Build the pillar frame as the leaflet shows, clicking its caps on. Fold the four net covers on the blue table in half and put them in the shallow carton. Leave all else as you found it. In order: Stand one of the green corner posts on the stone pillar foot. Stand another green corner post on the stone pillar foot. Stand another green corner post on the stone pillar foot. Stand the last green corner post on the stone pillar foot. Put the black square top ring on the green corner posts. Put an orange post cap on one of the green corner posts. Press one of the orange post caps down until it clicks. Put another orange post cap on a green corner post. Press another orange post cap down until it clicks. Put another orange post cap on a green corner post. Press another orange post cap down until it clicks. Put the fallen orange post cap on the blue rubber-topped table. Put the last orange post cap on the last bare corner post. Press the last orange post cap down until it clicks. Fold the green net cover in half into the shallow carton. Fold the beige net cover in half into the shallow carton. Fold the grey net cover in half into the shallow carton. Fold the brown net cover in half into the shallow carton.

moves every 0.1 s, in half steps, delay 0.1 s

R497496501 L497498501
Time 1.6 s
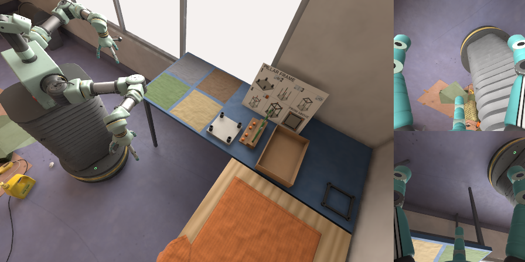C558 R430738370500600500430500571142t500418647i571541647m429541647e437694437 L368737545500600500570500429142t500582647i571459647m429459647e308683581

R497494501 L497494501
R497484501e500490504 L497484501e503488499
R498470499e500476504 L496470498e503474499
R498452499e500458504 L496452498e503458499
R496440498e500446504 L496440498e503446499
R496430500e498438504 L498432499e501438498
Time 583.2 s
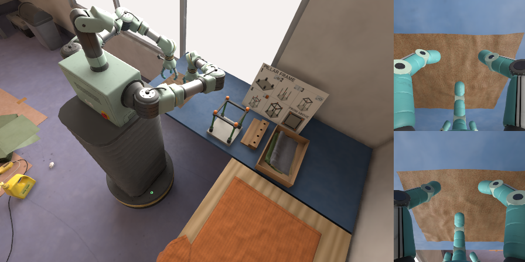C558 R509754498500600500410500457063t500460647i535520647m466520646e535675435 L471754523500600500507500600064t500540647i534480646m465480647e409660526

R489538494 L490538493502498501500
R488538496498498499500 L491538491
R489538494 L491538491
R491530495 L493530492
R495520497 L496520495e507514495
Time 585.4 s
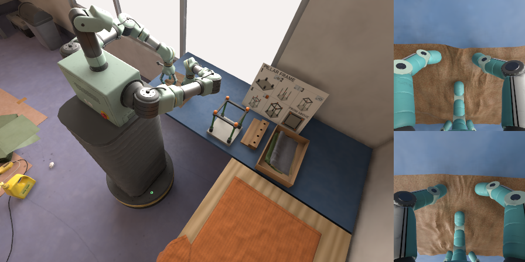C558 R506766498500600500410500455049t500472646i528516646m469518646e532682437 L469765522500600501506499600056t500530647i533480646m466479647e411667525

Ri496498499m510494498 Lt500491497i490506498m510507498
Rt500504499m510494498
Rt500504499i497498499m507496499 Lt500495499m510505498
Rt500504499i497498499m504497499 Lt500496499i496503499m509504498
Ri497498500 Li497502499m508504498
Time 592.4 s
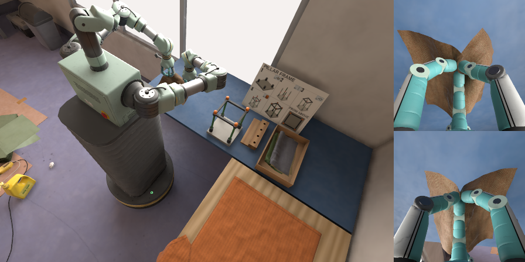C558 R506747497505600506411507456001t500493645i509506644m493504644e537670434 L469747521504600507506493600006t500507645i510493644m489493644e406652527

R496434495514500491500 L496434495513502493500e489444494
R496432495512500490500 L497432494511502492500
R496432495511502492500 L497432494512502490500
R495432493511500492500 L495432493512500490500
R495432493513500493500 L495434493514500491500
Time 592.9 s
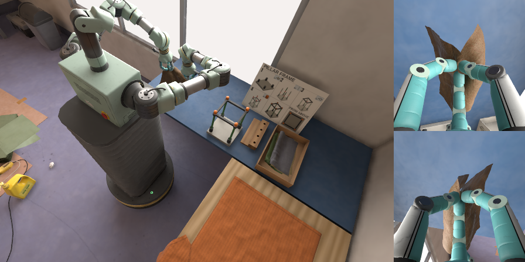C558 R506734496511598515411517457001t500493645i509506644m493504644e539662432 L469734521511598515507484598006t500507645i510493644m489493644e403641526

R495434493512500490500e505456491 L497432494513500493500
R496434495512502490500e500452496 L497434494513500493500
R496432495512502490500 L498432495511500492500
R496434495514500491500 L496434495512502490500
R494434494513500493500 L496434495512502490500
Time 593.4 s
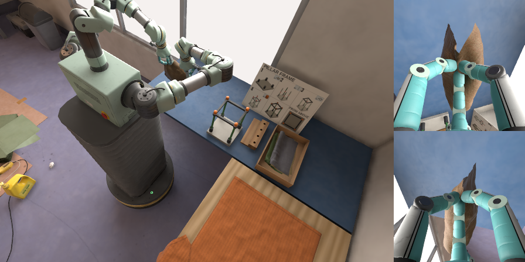C558 R505721496517596524412526460001t500493645i509506644m493504644e540652430 L469720520516596524505475597006t500507645i510493644m489493644e400630524

R496444495510500494500 L496444495511502492500
R496454495507500495500 L497456496507500495500
R497472496505500496500 L497472496
hold
L499494497501500498500
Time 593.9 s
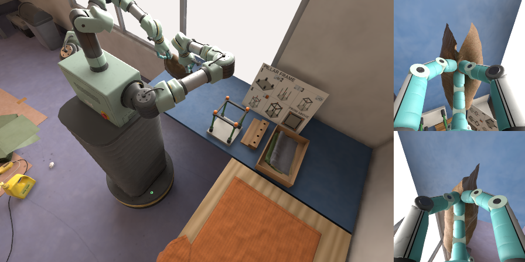C558 R505710495521593530413532462001t500493645i509506644m493504644e541645428 L468710520521593530505468595006t500507645i510493644m489493644e396623522

hold
hold
hold
hold
hold
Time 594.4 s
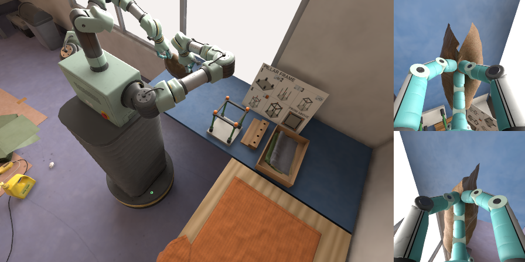C558 R505710495522593530413533462001t500493645i509506644m493504644e540645428 L469709520522593530504468595006t500507645i510493644m489493644e396622522

hold
hold
hold
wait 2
R496486500503502499500 L495486502503500499500
R491474504507502499500 L494474508506502497500
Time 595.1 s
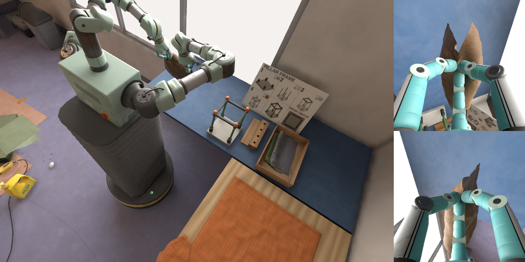C558 R505710495522593530414533462001t500493645i509506644m493504644e540645428 L469709520522593530504468595006t500507645i510493644m489493644e396622522

R485456510514504496500 L490458515511504492500
R484444514516504495500 L487446520515506490500
R480436516519506494500 L485438524516506488500
R480434516521506495500 L484434526516506488500
R480434516521506495500 L486432526516506488500
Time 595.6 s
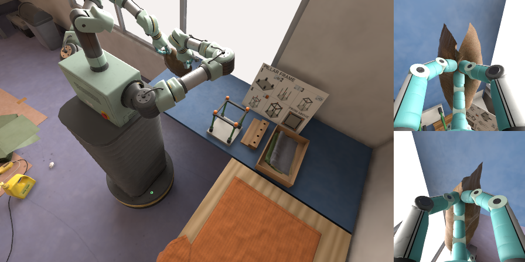C558 R503702498525589537413538467001t500493645i509506644m493504644e539641428 L467702523527589536505461592006t500507645i510493644m489493644e390619522

R480434516521504495500 L486432526516508488500
R480434516519504494500 L488434527516508488500
R480432516522504493500 L486434526516506488500
R480432516522506493500 L487434525517506489500
R480434516522506493500 L487432525518506487500
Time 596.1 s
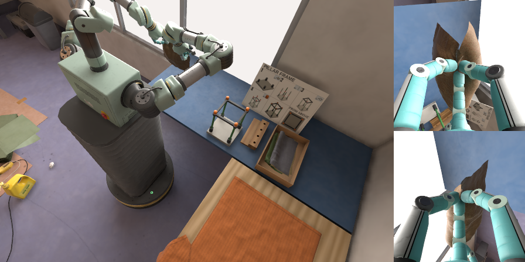C558 R499688502529582549414545476001t500493645i509506644m493504644e536634430 L465688529537582543506451587006t500507645i510493644m489493644e380615521

R480434516519506494500 L487432525518508487500
R480436516519506494500 L487434525516506488500
R484444514516504495500 L489444521513506489500
R487456511514504496500 L492456516511504492500
R493472505510502498500 L494472508
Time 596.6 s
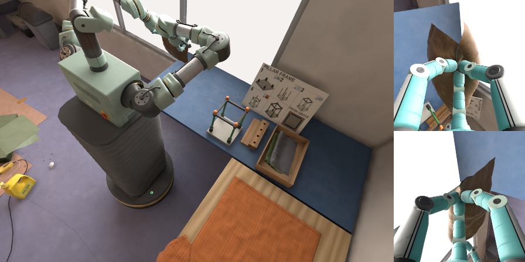C558 R495675506535573558415551486001t500493645i509506644m493504644e532626432 L463675535546573551505441581006t500507645i510493644m489493644e370613520

hold
hold
L501496498
hold
hold
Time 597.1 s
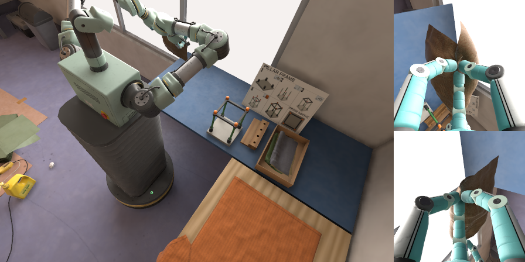C558 R494672507536571561416552489001t500493645i509506644m493504644e531625432 L462672536548571552505439579006t500507645i510493644m489493644e367613520

hold
hold
L500498496
hold
hold
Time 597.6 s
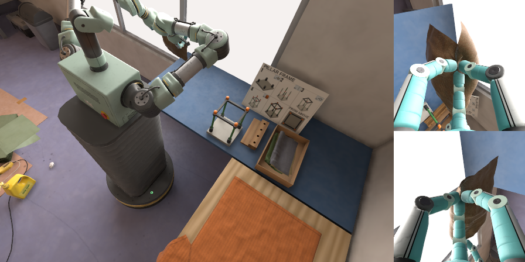C558 R494672507536571561416552489001t500493645i509506644m493504644e531625432 L462672537547571552505439579006t500507645i510493644m489493644e367613520

L500498496
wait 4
B500499498
B499495489
B498490475
B496484460
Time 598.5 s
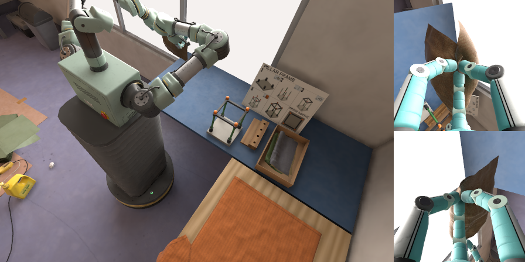C558 R495672506537571560416553490001t500493645i509506644m493504644e531625430 L463672536548571552506439579006t500507645i510493644m489493644e369613520

B495478447
B494473437
B493470429
L500496496 B492468424
B492468423
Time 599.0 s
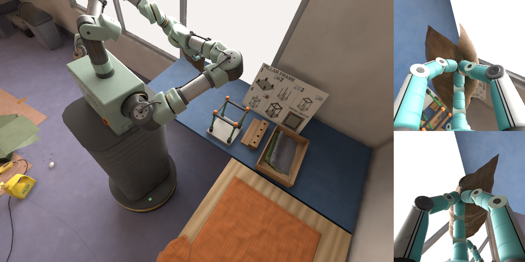C558 R522672479548571552415552506001t500493645i509506644m493504644e542625397 L496672514557571541521439576005t500507645i510493644m489493644e400612517

B493469425
B493472430
B494475438
B495479450
B497484464
